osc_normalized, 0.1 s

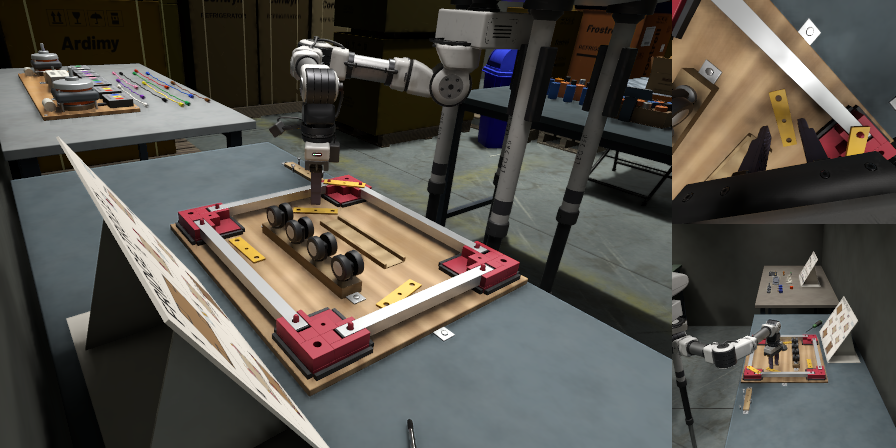R 676 205 41, 0 0 -100, -33 -94 0, 38. Base. Camera 969 1047 420, -34 -83 -45, -93 36 5

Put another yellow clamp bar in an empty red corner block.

[0.000, 0.000, -0.022, 0.000, 0.000, 0.000, 0.31, 0.000, 0.000, 0.000]
